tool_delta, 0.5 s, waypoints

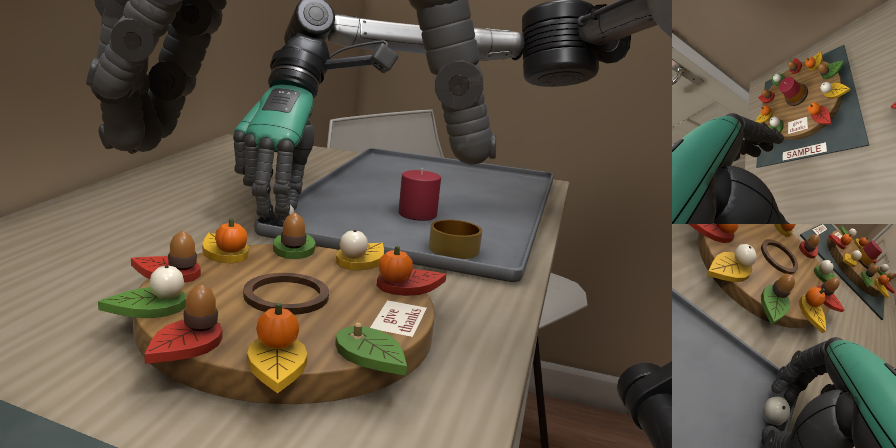R -46 256 804, 0 100 -1, -30 0 -95, 31, tips 15 24 124, 24 69 125, 6 70 126, -10 40 66, -22 39 60. L -6 50 262, 0 100 0, 100 0 -7, 96, tips 15 12 123, 21 -106 124, 4 -106 125, -13 -107 122, -28 -104 102. Base. Camera 282, 2 32 95, 100 -6 0

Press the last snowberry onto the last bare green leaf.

R500500503500500500475t500504500i500494500m500493499r500501499l501500499 L500500500 B500500500
